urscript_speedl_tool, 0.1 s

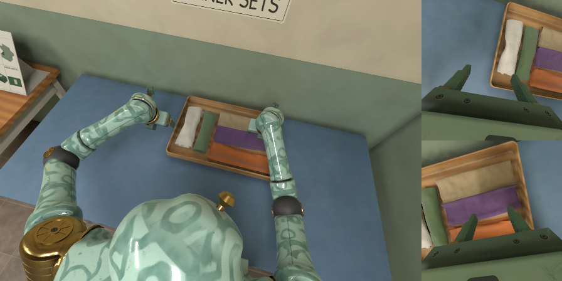R 246 741 509, 10 91 39, 97 -1 -24, 66. L -164 693 513, 11 90 42, 97 -1 -23, 89. Base. Camera 874, 4 85 53, 100 -5 0

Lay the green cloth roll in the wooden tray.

speedl(in_tool([-0.043, 0.047, -0.049, 0.00, 0.00, 0.00]), a=5) # right
rq_move(97) # right
speedl(in_tool([0.000, 0.000, 0.000, 0.00, 0.00, 0.00]), a=5) # left
rq_move(50) # left
set_base([0.000, 0.000, 0.00])
